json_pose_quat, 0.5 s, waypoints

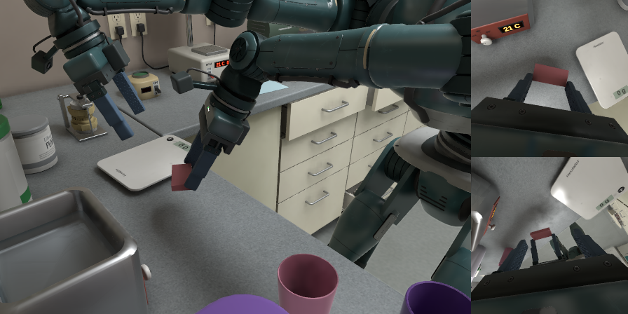R 576 -207 169, -35 20 -91, -50 -87 0, 92. L 510 -129 89, 44 -21 -87, -42 -91 0, 65. Camera 734 368 410, -46 -74 -48, -85 53 -1
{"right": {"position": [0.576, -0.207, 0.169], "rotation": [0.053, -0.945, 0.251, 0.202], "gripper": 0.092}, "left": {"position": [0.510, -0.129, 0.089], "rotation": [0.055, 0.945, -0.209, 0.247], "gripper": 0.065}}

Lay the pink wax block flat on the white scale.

{"right": {"position": [0.575, -0.200, 0.157], "rotation": [0.054, -0.944, 0.255, 0.202]}, "left": {"position": [0.533, -0.170, 0.122], "rotation": [0.065, 0.933, -0.249, 0.250], "gripper": 0.056}}
